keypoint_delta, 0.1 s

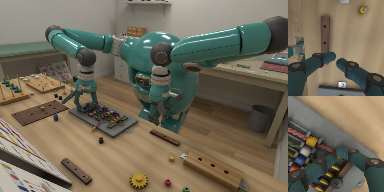R -246 402 714, -11 99 0, -99 -11 -1, 47, tips 0 -9 145, 12 8 147, -12 104 128. L 67 340 540, 4 100 6, -61 7 -79, 48, tips 0 9 145, 12 -9 146, -12 -103 128. Base. Camera 434, 2 42 91, 100 -4 0

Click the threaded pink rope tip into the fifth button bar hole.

R499504500495500500504500500t500503497i500501500m500500500 L499500500498501496504501503t500500500i500500500m500500500
